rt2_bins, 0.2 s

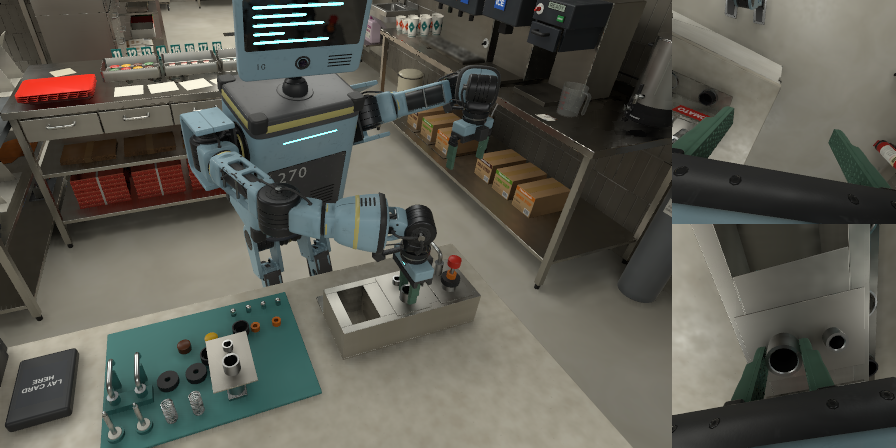R 547 22 123, 0 0 -100, -97 22 0, 36. L 342 383 296, 0 0 -100, 0 100 0, 110. Base. Camera 1089 -547 906, -67 44 -60, 54 84 2

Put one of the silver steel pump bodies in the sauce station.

0 128 128 128 128 128 128 195 128 128 128 128 128 128 0 128 128 128
